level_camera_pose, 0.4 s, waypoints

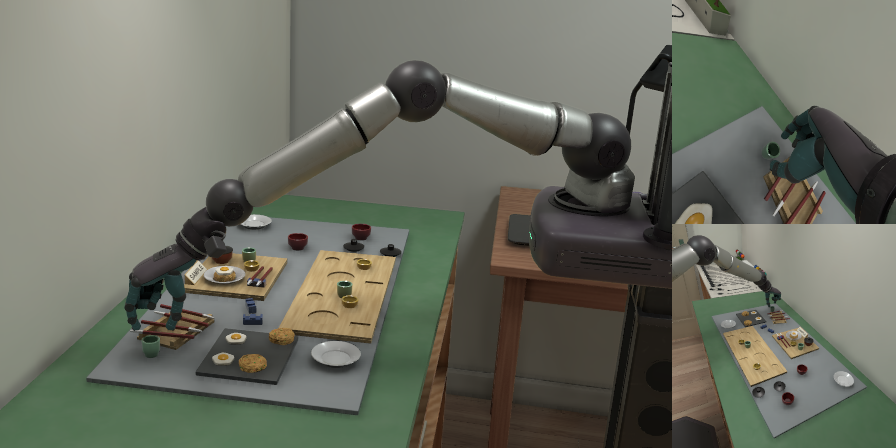R -283 621 1215, -8 100 -2, -98 -8 -20, 24, tips 15 19 125, 15 74 126, 6 44 74, -10 40 66, -22 40 59. Base. Camera 689, 1 34 94, 100 -3 0
R429655554492600498402492480024t500500500i500500500m500500500r500500500l500500500 B500500500

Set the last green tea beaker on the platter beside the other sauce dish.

R428663553491600498402491480024
